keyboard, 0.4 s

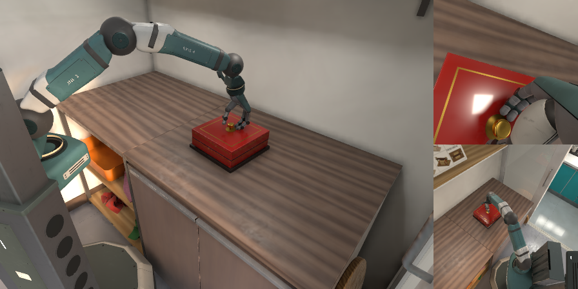R 63 524 930, -42 90 -8, 88 43 22, 41, tips 16 19 125, 20 75 124, 5 75 125. Base. Camera 640, 1 56 83, 100 -1 0

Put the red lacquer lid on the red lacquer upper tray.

> a1 r21 z3 index 1 -2 1 middle 0 -2 1
